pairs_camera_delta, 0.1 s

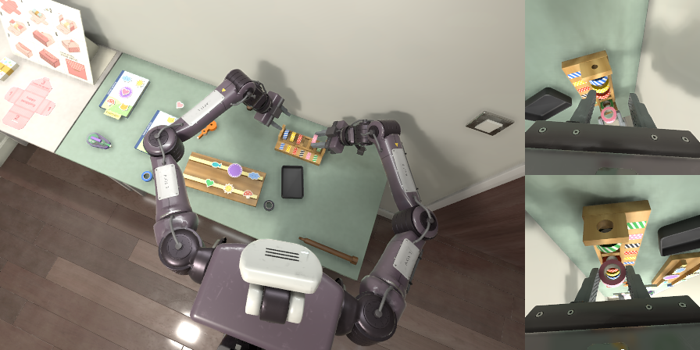R 205 -133 1160, -63 0 78, -37 88 -30, 40. L 76 -205 1153, 56 28 78, 51 -86 -5, 50. Base. Camera 1151, 1 -32 -95

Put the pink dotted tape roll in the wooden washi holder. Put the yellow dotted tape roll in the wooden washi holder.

R: position x=+1 y=+6 z=+24 rotation rx=+0.2 ry=+0.1 rz=+0.2 grip=-4 | L: position x=-23 y=-17 z=+1 rotation rx=+13.9 ry=-2.4 rz=+7.2 | base forward=+0 left=+0 turn_left=+0.0
